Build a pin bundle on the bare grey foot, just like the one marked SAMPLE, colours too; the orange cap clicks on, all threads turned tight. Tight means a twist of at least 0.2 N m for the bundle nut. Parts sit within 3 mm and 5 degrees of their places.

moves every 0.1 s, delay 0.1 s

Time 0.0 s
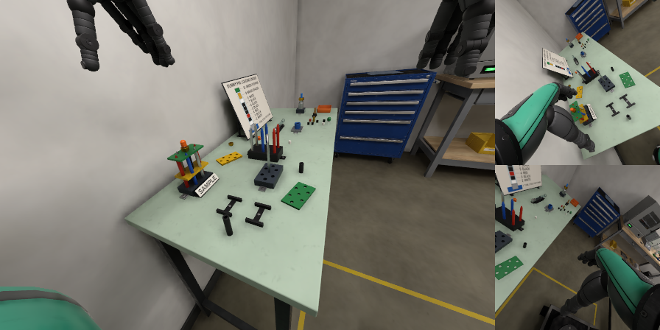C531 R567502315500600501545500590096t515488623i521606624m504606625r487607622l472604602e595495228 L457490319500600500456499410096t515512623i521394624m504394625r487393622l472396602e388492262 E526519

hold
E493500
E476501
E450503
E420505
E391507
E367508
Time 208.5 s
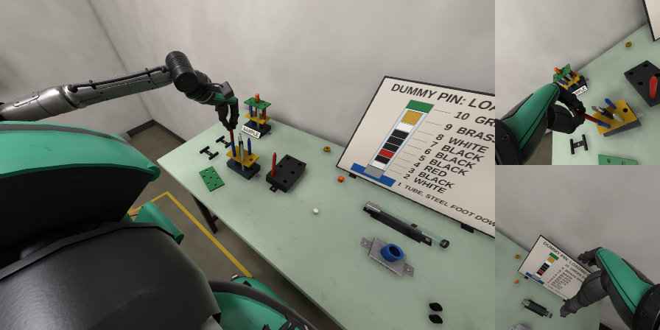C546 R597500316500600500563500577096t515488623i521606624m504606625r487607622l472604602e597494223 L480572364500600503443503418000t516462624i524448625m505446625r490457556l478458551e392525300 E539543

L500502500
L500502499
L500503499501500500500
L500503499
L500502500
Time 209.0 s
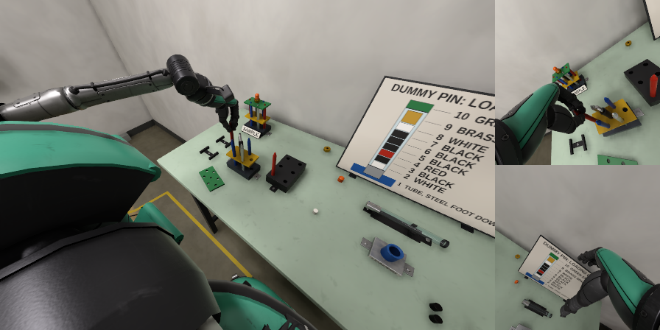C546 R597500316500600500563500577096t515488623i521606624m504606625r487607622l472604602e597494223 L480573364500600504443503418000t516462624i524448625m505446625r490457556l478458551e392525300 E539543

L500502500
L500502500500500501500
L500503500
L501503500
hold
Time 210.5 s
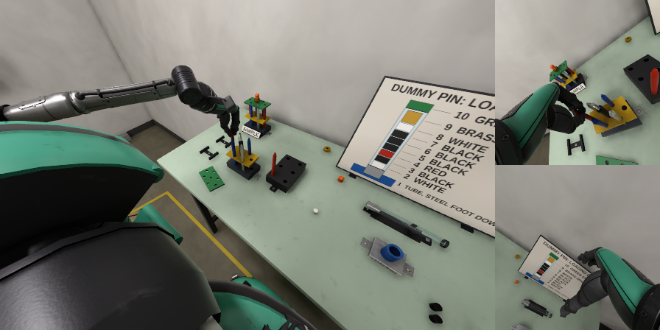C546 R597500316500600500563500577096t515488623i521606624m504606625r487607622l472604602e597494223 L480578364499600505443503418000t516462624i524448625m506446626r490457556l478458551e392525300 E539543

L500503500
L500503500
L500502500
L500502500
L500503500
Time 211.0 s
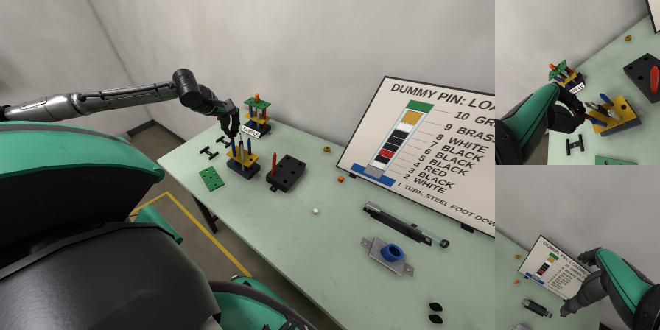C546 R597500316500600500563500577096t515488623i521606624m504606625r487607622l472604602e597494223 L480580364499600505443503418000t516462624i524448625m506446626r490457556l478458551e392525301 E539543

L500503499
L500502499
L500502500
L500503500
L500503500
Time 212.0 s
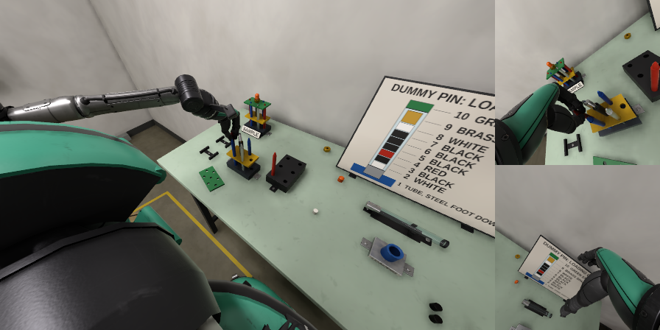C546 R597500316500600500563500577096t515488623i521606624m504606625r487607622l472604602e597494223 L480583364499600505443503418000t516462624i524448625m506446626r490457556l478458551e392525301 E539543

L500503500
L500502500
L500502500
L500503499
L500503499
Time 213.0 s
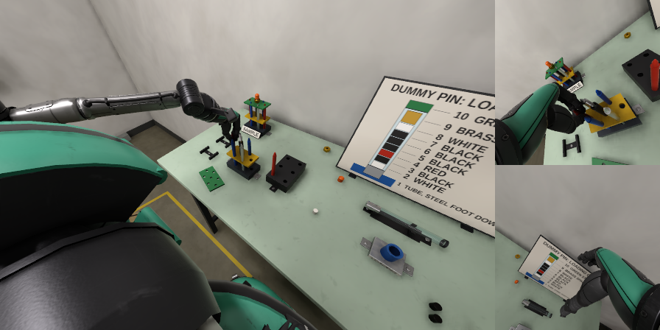C546 R597500316500600500563500577096t515488623i521606624m504606625r487607622l472604602e597494224 L481584364499600506443504418000t516462624i524448625m506446625r490457556l478458551e392525301 E539543

L500503499500500500500
hold
L500500500
hold
hold
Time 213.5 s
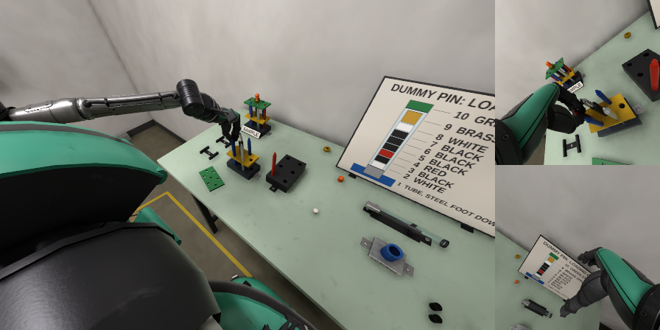C546 R597500316500600500563500577096t515488623i521606624m504606625r487607622l472604602e597494223 L481584364499600506443505418000t516462624i524448625m506446625r490457556l478458551e392525301 E539543

hold
hold
L498492501498500500500
L498485502497500499500
L498489502
L499500501
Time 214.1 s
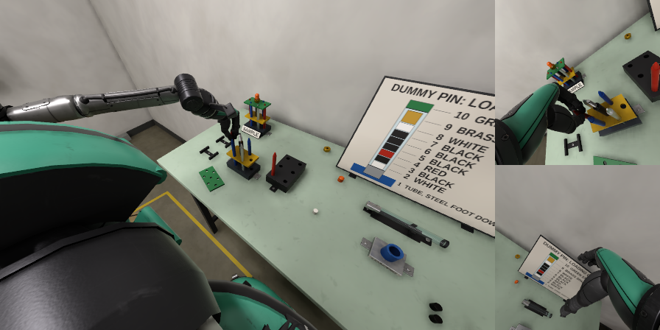C546 R597500316500600500563500577096t515488623i521606624m504606625r487607622l472604602e597494223 L480581364499600504443503418000t516462624i524448625m506446626r490457556l478458551e392525301 E539543

L500507500
L500509500
L500507500
hold
hold
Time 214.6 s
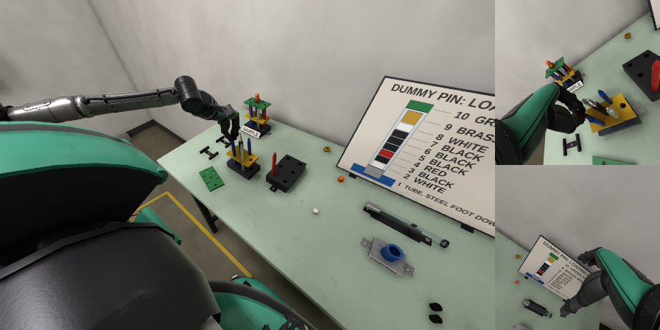C546 R597500316500600500563500577096t515488623i521606624m504606625r487607622l472604602e597494223 L480584364500600503443503418000t516462624i524448625m506446626r490457556l478458551e392525301 E539543

hold
Lt501486494i497507497m500508495
Lt500494498i499500499m500502498r500502503l501502502
Lt499503500i500493500m501495499r500501505l501502506
Lt499506501i499492500m501493500r500502506l500502505
Lt499508501i499492500m501494500
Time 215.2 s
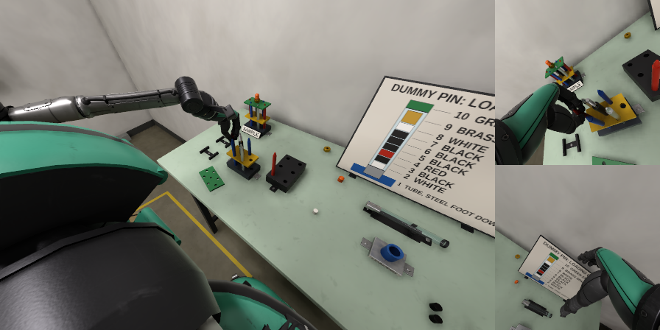C546 R597500316500600500563500577096t515488623i521606624m504606625r487607622l472604602e597494223 L480584364500600503443503418004t516462623i525444625m506442625r490459560l479461555e392525301 E539543

Lt499505501i499494500m500495500r500500502l500500502
Li500498500m500499500r500500502
Lr500500502l501500502
Lt500499500r500500502l500500502
Li500501500r500500502l500500502
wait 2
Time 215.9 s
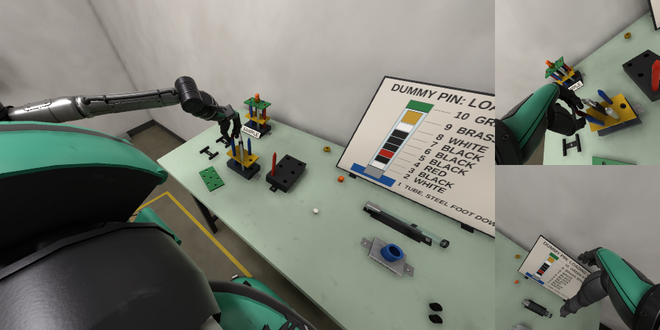C546 R597500316500600500563500577096t515488623i521606624m504606625r487607622l472604602e597494223 L480584364500600503443503418015t515468625i524438625m506438625r490459565l478461559e392525301 E539543

L500489500t500504500i500496500m500496500
L500476499
L503465497499501500500
L508462494499503500500
L520470486499507500500
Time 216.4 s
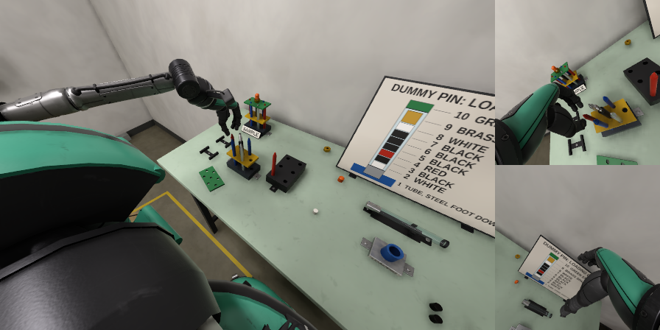C546 R597500316500600500563500577096t515488623i521606624m504606625r487607622l472604602e597494223 L481571363500600503442502419023t515472625i524434625m506434625r490459566l478461560e392524301 E539543

L533483478499511500500
L542493472499514501500
L545498470499515501500
L546500469499516500500
L545501469499515500500
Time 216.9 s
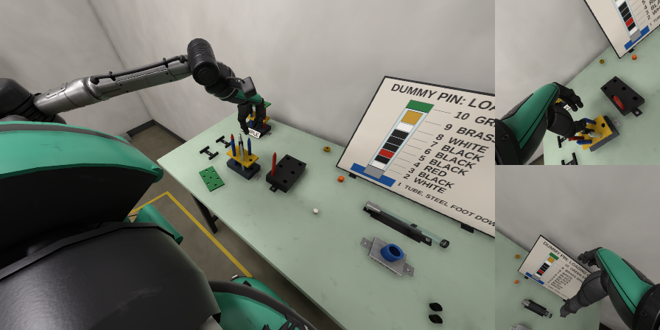C546 R597500316500600500563500577096t515488623i521606624m504606625r487607622l472604602e597494223 L502567349500600501424501435023t515472625i524434625m506434625r490459566l478461560e401527312 E539543

L538508474499513500500
L529515480499510500500
L515520489
L505520496
L499513500
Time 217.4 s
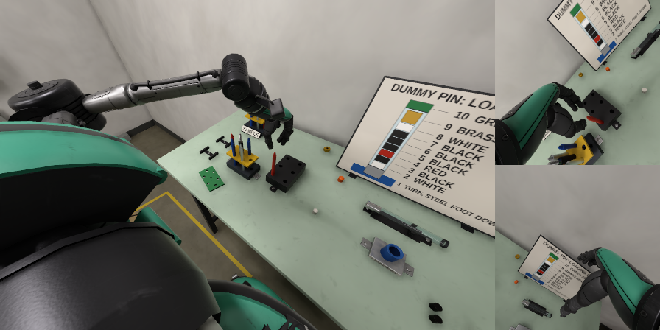C546 R597500316500600500563500577096t515488623i521606624m504606625r487607622l472604602e596494223 L515573340499600500415499447023t515472625i524434625m506434625r490459566l478461560e409530320 E539543

L499505500
hold
hold
hold
hold
L499509500500501499500
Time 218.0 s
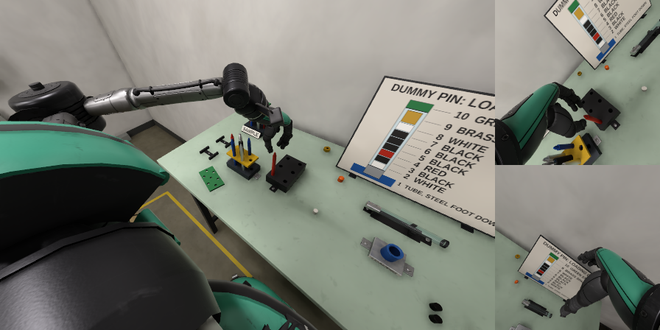C546 R597500316500600500563500577096t515488623i521606624m504606625r487607622l472604602e597494223 L515576340499600500415500447023t515472625i524434625m506434625r490459566l478461560e409531320 E539543

L498518499
L498522499
L499520500
L500512500
hold
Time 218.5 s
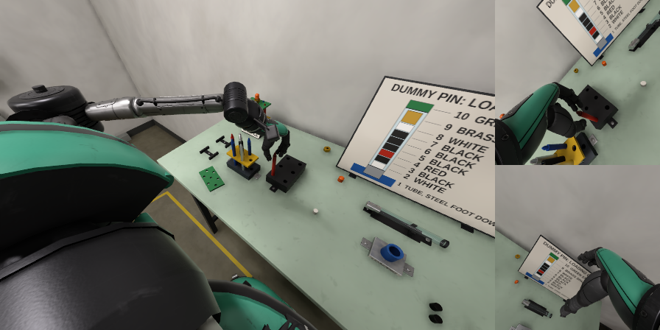C546 R597500316500600500563500577096t515488623i521606624m504606625r487607622l472604602e597494223 L514585340500600500415500448023t515472625i524434625m506434625r490459566l479461560e408532319 E539543

hold
L500500500
Lt500496500i500502500m500503500
L500500500499500500500t500493500i500504500m500505500
Li500504500
Lt500494500i500505500m500505500
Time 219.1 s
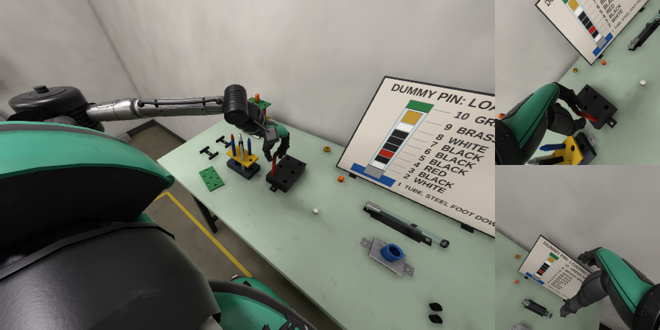C546 R597500316500600500563500577096t515488623i521606624m504606625r487607622l472604602e597494223 L514585340500600499415500448016t515468625i524437625m506437625r490459566l478461560e408532319 E539543

Lt500495500i500505500m500505500
Lt500495500i500505500m500505500
Lt500495500i500505500m500505500
Lt500500499i500505500m500500499
Lt500494498i500502499m500503499
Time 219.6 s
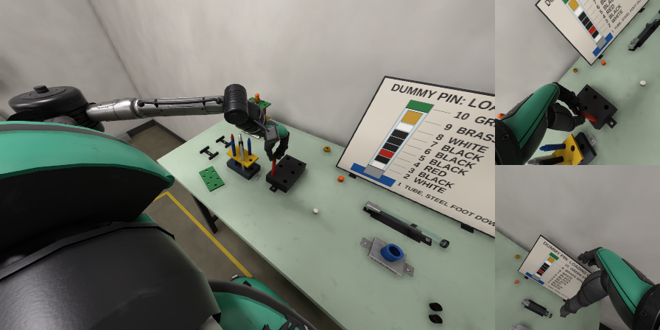C546 R597500316500600500563500577096t515488623i521606624m504606625r487607622l472604602e597494223 L514585340500600499415500448005t515463625i524443626m507443626r490459566l479461560e408532319 E539543

Lt501485495i499505498m499506497r500500498l500500498
Lt502482494i498505497m499508497r500500497l501500497
hold
Lt502486495i498506498r500500497l501499497
Lm500508496r500500497
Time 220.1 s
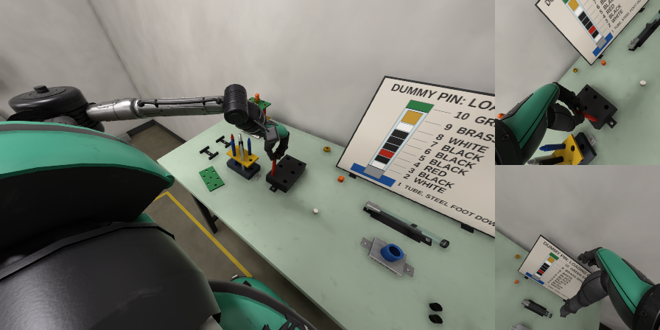C546 R597500316500600500563500577096t515488623i521606624m504606625r487607622l472604602e597494223 L514585340500600499415500448002t515460624i523443625m506443626r490459563l479461557e408532319 E539543

Ll500500498
Lt501486495i499507497r500500497l500500498
hold
L500497500r500499497l500499498
L500488500
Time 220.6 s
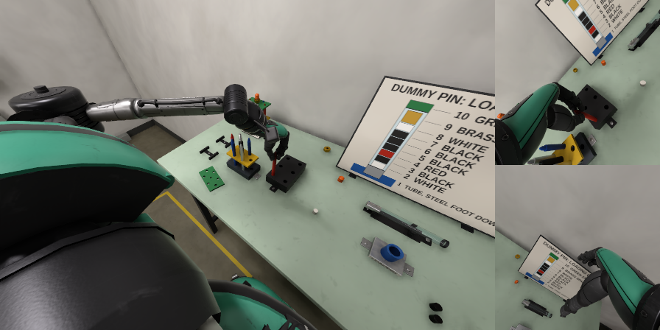C546 R597500316500600500563500577096t515488623i521606624m504606625r487607622l472604602e597494223 L514585340500600499415500448002t515461624i524444625m506443625r491459558l479460553e408532319 E539543

L500476500
L500462499r499499498l500499498
L500452499e502489503
L500446499r499499499
L499444500t501483494i498508497m500509496r500499500
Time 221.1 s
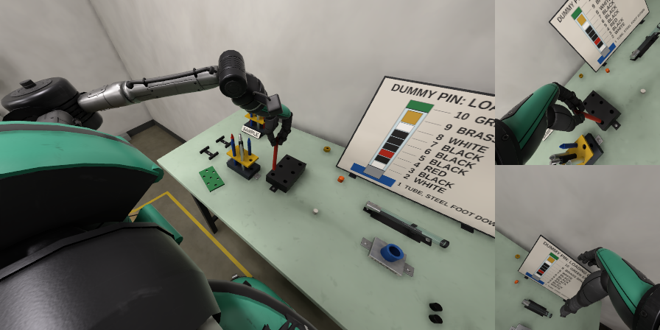C546 R597500316500600500563500577096t515488623i521606624m504606625r487607622l472604602e597494223 L514567340501600500415500447002t515461624i524444625m506443625r490458556l478458551e409529319 E539543

L493451503t501481493i498509497m499510496r500499500
L486460507500499500500t501481492m499511495
L473474513500498500500
L463489518500497500500t501484494i498508497m500509495
L463506518t500488495i498507497m500508496
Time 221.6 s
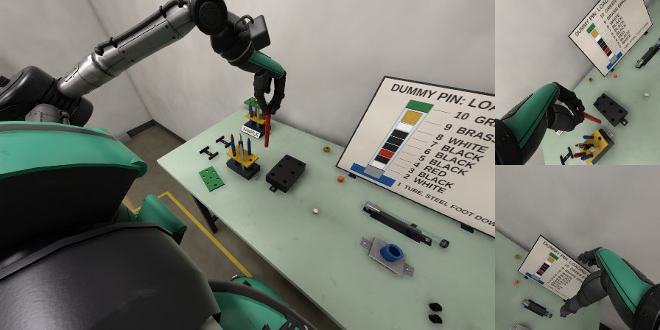C546 R597500316500600500563500577096t515488623i521606624m504606625r487607622l472604602e596494223 L506547344501600500416500446001t515460624i524444625m505443626r490457556l478458551e407526318 E539543

L471520515500498500500
L483534509
L493542504i499506498
L499537500t501485495
L500526500t501483494i499507498m500509496
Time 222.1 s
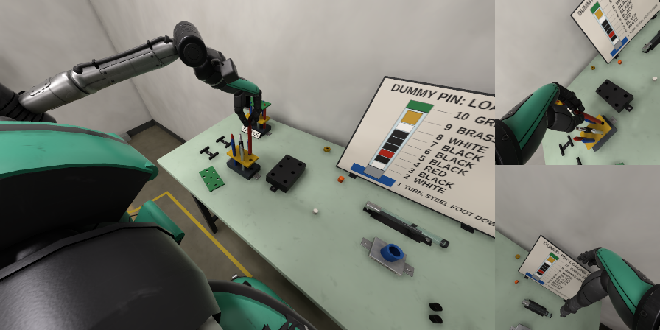C546 R597500316500600500563500577096t515488623i521606624m504606625r487607622l472604602e597494223 L496562349501600500417500444002t515461624i524444625m506443625r490457556l478458551e397525307 E539543

L500514499t501482493i498508497m500510495
Lt501485494i498507497m500509496
hold
Lt500487496i499506498m500508497
hold
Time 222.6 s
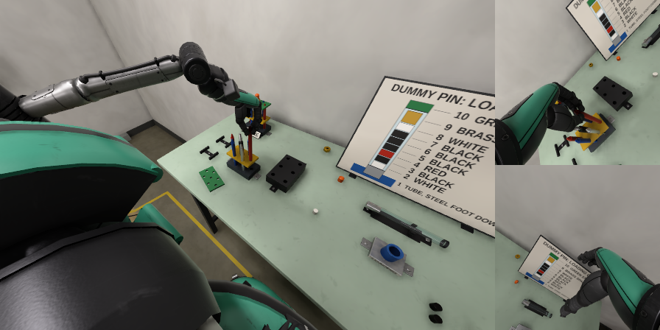C546 R597500316500600500563500577096t515488623i521606624m504606625r487607622l472604602e597494223 L496567349501600500417500444002t515460624i524444625m506443625r490457556l478458551e396525306 E539543

Lm500508496
Lt500487495
hold
hold
L499499502499500500500
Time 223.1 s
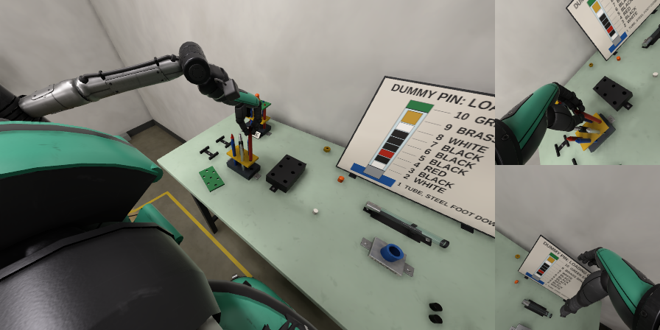C546 R597500316500600500563500577096t515488623i521606624m504606625r487607622l472604602e597494223 L496567349501600500417500444002t515460624i524444625m506443626r490457556l478458551e396525306 E539543

L498500503498500500500
L498502502
L499504501
L500504500
L500503500
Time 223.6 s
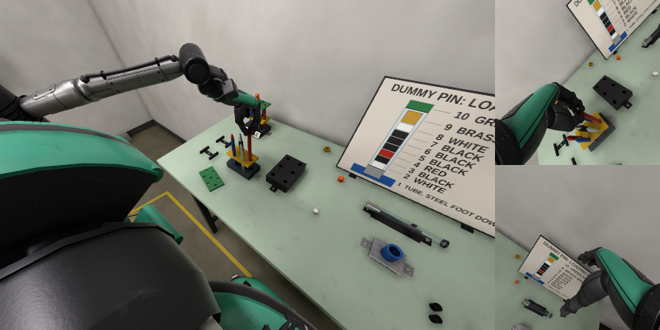C546 R597500316500600500563500577096t515488623i521606624m504606625r487607622l472604602e597494223 L495568350501600498417499444002t515460624i524444625m506443626r490457556l478458551e396525306 E539543

L500504500
L500504500
L500504499
L500504499
hold
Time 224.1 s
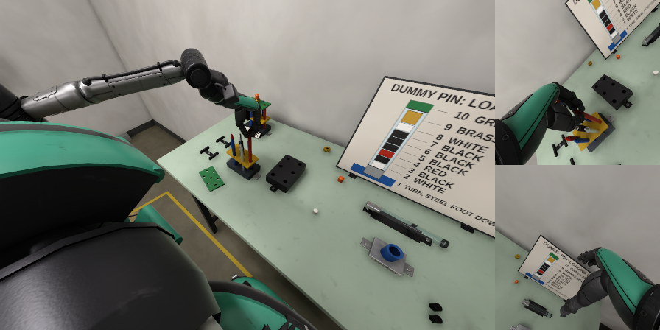C546 R597500316500600500563500577096t515488623i521606624m504606625r487607622l472604602e597494223 L495570350501600498417500444002t515460624i524444625m506443625r490457556l478458551e396525306 E539543

L500499500t501484494i498508497m499510495
Lt501483494
hold
Lm500510495
hold
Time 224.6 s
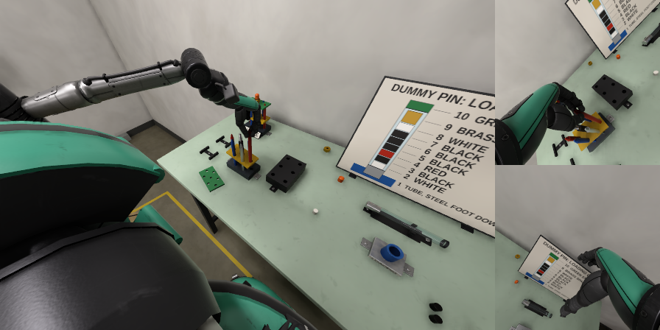C546 R597500316500600500563500577096t515488623i521606624m504606625r487607622l472604602e597494223 L495570350501600498417499444001t515460624i524445625m505443625r490457556l478458551e396525306 E539543

hold
L499497500
L499494500
L500495500
hold
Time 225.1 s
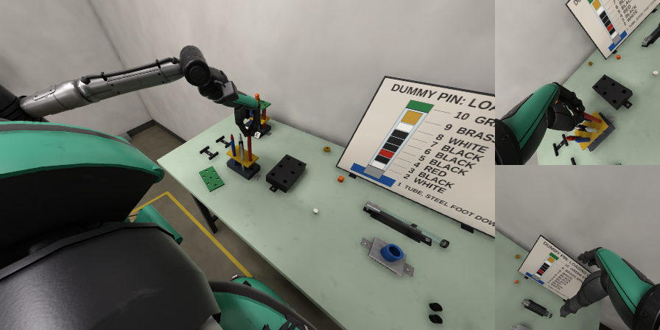C546 R597500316500600500563500577096t515488623i521606624m504606625r487607622l472604602e597494223 L495569350501600498417499444001t515460624i524445625m506443625r490457556l478458551e396525306 E539543

hold
L500499500
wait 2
L500498499
L500496499502500499500
L500496499503500498500
hold
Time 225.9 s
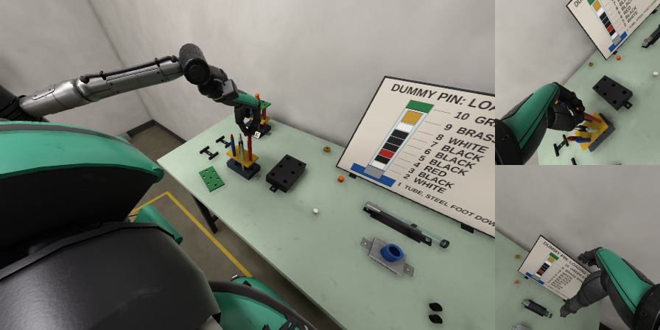C546 R597500316500600500563500577096t515488623i521606624m504606625r487607622l472604602e597494223 L495568350501600499417500444001t515460624i524445625m506443625r490457556l478458551e396525306 E539543

L499500500
L499503500i497509497
L500505500
L500505500
L500505500t501488495i499507497m500509496
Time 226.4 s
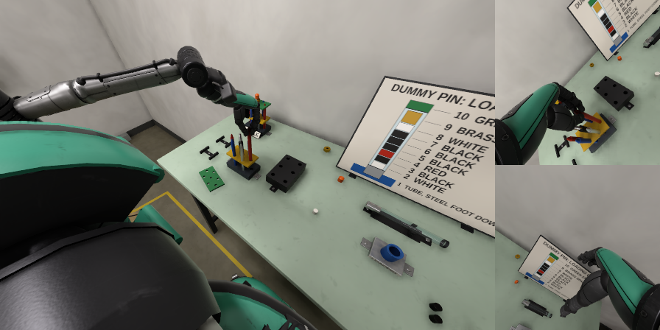C546 R597500316500600500563500577096t515488623i521606624m504606625r487607622l472604602e597494223 L495569350502600501417502444001t515460624i523445625m506443625r490457556l478458551e395525305 E539543

L500505500
L500504499t501487495
Lm500508496
hold
hold
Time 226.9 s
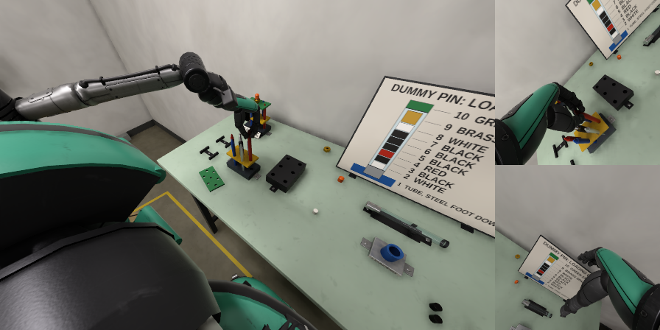C546 R597500316500600500563500577096t515488623i521606624m504606625r487607622l472604602e597494223 L495571350502600501417502444002t515461624i524445625m506443625r490457556l478458551e395525305 E539543

L500508500
L500516500
L500519500
L500518500
L500515500
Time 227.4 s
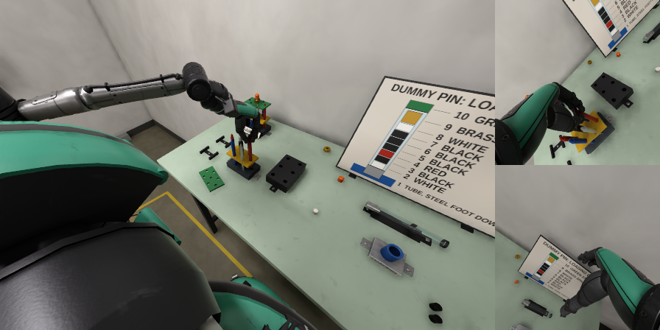C546 R597500316500600500563500577096t515488623i521606624m504606625r487607622l472604602e597494223 L495577350502600500417502444002t515461624i524445625m506443625r490457556l478458551e395525305 E539543

L500511499
L500509499
L500509500
hold
hold
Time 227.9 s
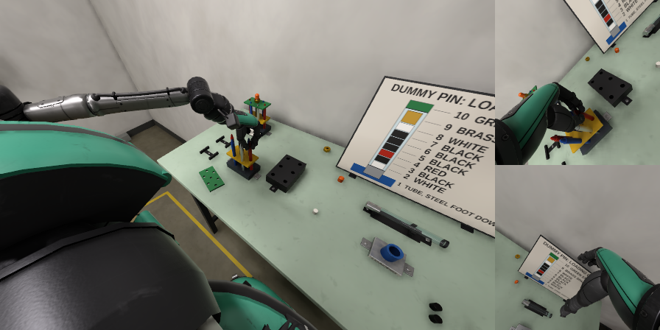C546 R597500316500600500563500577096t515488623i521606624m504606625r487607622l472604602e597494223 L495583350502600501417502444002t515461624i524445625m506443625r490457556l478458551e395525305 E539543

hold
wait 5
Lt501493498i499503499m500504498
Lt500501500i500501500m500501500
Li500499500m500499500
Lt500501500i500498500m500498500
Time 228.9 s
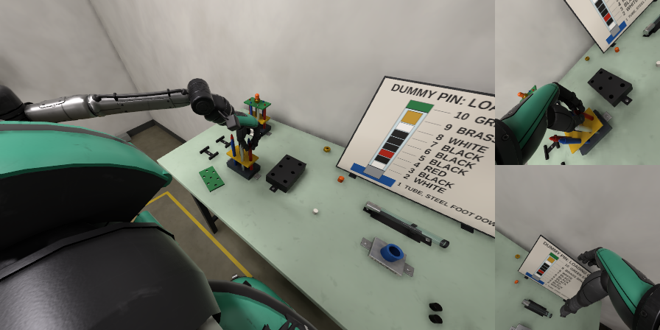C546 R597500316500600500563500577096t515488623i521606624m504606625r487607622l472604602e597494223 L495583350502600501417502444003t515462624i524445625m506443625r490457556l478458551e395525305 E539543

Lt500501500i500497500m500497500
Lt500503500i500497500m500497500
Lt500505500i500495500m500496500r500500503l500501503
Li500496500r500501504
Lm500499500r500503505l501502506
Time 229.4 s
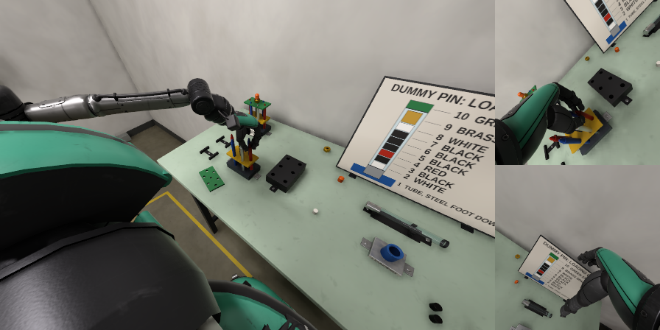C546 R597500316500600500563500577096t515488623i521606624m504606625r487607622l472604602e597494223 L495583350502600501417502444011t514466625i524441625m506439626r490457557l478459551e395525305 E539543

Lr500502505
Lr500500504l500500503
Lr500499503l500500502
Lr500500502l500500502
Lr500500502
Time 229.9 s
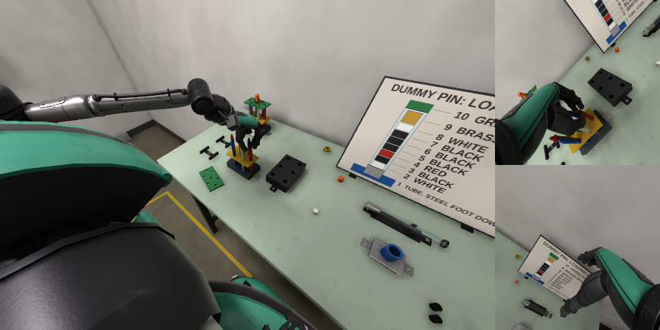C546 R597500316500600500563500577096t515488623i521606624m504606625r487607622l472604602e597494223 L495583350502600501417502444015t515468625i524438625m506438625r490459564l478460558e395525305 E539543

hold
L500494499t500506500i499495500m500495500r500501501
L500483499t500511500i499489500m500490500r500501501
L498471499t501516500i500484500m500485500
L494463499m500488500
L483466498t500507500
